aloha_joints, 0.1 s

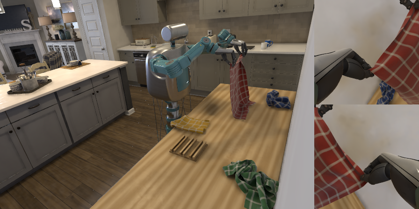R joints 101 40 -71 112 51 -78 51, 560 -121 1250, 41 0 -91, 87 31 40, 0, tips 18 42 124, 20 53 126, 5 49 126. L joints 90 41 -56 113 48 -83 43, 559 152 1248, 41 0 -91, -87 30 -39, 0, tips 18 -39 126, 22 -52 126, 5 -47 126. Torso joints 355. Base. Camera 928 -1404 1616, -56 71 -43, 81 58 -11
[1.566, 0.712, -0.981, 1.979, 0.841, -1.456, 0.742, 0.00, 0.018, -0.039, 0.126, 0.022, -0.052, 0.126, 0.005, -0.047, 0.126, 1.762, 0.694, -1.233, 1.953, 0.885, -1.357, 0.890, 0.00, 0.018, 0.042, 0.124, 0.020, 0.053, 0.126, 0.005, 0.049, 0.126, 0.355, 0.000, 0.000, 0.000]

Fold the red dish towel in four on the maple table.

[1.573, 0.742, -0.991, 2.039, 0.931, -1.504, 0.768, 0.00, 0.017, -0.061, 0.117, 0.020, -0.037, 0.120, 0.005, -0.041, 0.122, 1.757, 0.719, -1.222, 2.013, 0.974, -1.403, 0.898, 0.00, 0.018, 0.064, 0.115, 0.020, 0.036, 0.119, 0.005, 0.039, 0.121, 0.356, 0.000, 0.000, 0.000]
